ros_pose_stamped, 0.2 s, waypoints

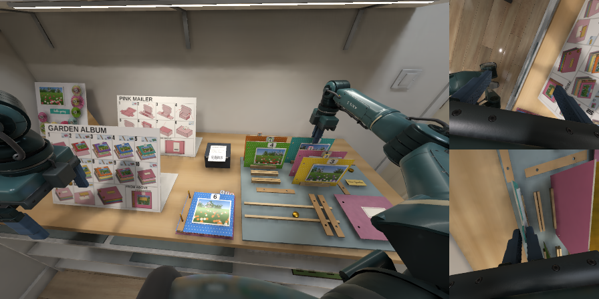R 491 -585 151, -1 0 -100, -92 40 1, 10. L 401 233 222, 5 16 -99, 96 -27 0, 108. Base. Camera 111 -30 511, 75 -27 -61, -34 -94 0
right_pose: {position: {x: 0.4909, y: -0.5853, z: 0.1513}, orientation: {x: 0.549, y: -0.836, z: -0.001, w: 0.003}}
right_gripper: {position: 0.0101}
left_pose: {position: {x: 0.4014, y: 0.2332, z: 0.2222}, orientation: {x: -0.793, y: -0.604, z: -0.067, w: 0.049}}
left_gripper: {position: 0.1081}
base: {forward: 0.0000, left: 0.0000, turn_left: 0.000}

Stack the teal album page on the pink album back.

right_pose: {position: {x: 0.4910, y: -0.5853, z: 0.1516}, orientation: {x: 0.549, y: -0.836, z: -0.001, w: 0.003}}
right_gripper: {position: 0.0000}
left_pose: {position: {x: 0.4013, y: 0.2332, z: 0.2225}, orientation: {x: -0.795, y: -0.600, z: -0.070, w: 0.044}}
base: {forward: 0.0001, left: 0.0002, turn_left: 0.000}
